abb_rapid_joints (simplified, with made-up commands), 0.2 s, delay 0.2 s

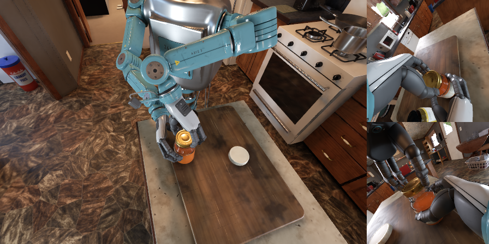R joints 64 -12 -69 60 17 -24 109, 562 280 73, 0 94 -34, 100 0 0, 63, tips 15 8 124, 22 86 125, 4 87 125. L joints 125 27 -121 83 88 -101 130, 563 279 139, 0 0 -100, -11 -99 0, 52, tips 16 -14 125, 22 -81 125, 4 -82 125. Torso joints 287. Camera 818 404 576, -55 -28 -79, -48 88 2
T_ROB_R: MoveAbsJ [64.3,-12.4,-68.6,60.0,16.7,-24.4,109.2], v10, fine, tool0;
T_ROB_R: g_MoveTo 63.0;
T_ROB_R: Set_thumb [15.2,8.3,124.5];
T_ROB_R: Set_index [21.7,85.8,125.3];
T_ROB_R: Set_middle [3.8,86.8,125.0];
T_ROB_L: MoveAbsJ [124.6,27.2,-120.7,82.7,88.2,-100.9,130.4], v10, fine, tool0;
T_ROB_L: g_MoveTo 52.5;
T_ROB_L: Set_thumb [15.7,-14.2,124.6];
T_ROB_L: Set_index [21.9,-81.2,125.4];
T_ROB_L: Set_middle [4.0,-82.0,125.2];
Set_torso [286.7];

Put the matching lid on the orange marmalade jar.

T_ROB_R: MoveAbsJ [64.2,-12.4,-68.6,60.2,16.6,-24.5,109.3], v10, fine, tool0;
T_ROB_R: g_MoveTo 48.3;
T_ROB_R: Set_thumb [17.9,46.5,116.4];
T_ROB_R: Set_index [20.9,58.8,121.2];
T_ROB_R: Set_middle [3.8,73.9,123.0];
T_ROB_L: MoveAbsJ [125.6,32.3,-120.7,92.0,81.4,-94.3,121.8], v200, fine, tool0;
T_ROB_L: g_MoveTo 37.6;
T_ROB_L: Set_thumb [18.4,-49.8,114.8];
T_ROB_L: Set_index [20.6,-55.3,119.9];
T_ROB_L: Set_middle [3.9,-69.3,121.9];
